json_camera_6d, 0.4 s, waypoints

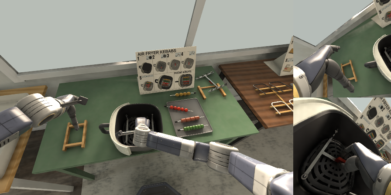R -40 189 775, 0 58 81, -3 -81 58, 7, tips 15 35 124, 23 57 126, 6 57 125, -10 43 56, -22 42 51. L -305 68 575, 0 60 80, 31 76 -57, 96, tips 17 30 115, 23 -122 116, 4 -123 122, -14 -122 116, -34 -117 93. Base. Camera 1573, 0 -60 -80
{"right": {"position": [-0.040, 0.189, 0.775], "rotation": [-0.999, 0.026, -0.024, -0.035, -0.811, 0.584], "gripper": 0.007, "thumb": [0.015, 0.035, 0.124], "index": [0.023, 0.057, 0.126], "middle": [0.006, 0.057, 0.125], "ring": [-0.010, 0.043, 0.056], "little": [-0.022, 0.042, 0.051]}, "left": {"position": [-0.305, 0.068, 0.575], "rotation": [0.951, -0.249, 0.185, 0.310, 0.759, -0.572], "gripper": 0.096, "thumb": [0.017, 0.030, 0.115], "index": [0.023, -0.122, 0.116], "middle": [0.004, -0.123, 0.122], "ring": [-0.014, -0.122, 0.116], "little": [-0.034, -0.117, 0.093]}, "base": [0.000, 0.000, 0.000]}

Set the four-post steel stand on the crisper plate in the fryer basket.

{"right": {"position": [-0.040, 0.192, 0.779], "rotation": [-0.999, 0.025, -0.025, -0.035, -0.812, 0.582], "gripper": 0.000, "thumb": [0.017, 0.047, 0.120], "index": [0.022, 0.049, 0.123], "middle": [0.006, 0.053, 0.123], "ring": [-0.011, 0.043, 0.056], "little": [-0.022, 0.041, 0.052]}, "left": {"position": [-0.305, 0.068, 0.575], "rotation": [0.951, -0.248, 0.186, 0.310, 0.759, -0.572], "gripper": 0.096, "thumb": [0.017, 0.031, 0.114], "index": [0.023, -0.124, 0.114], "middle": [0.004, -0.122, 0.122], "ring": [-0.014, -0.122, 0.116], "little": [-0.034, -0.117, 0.093]}, "base": [0.000, 0.000, 0.000]}
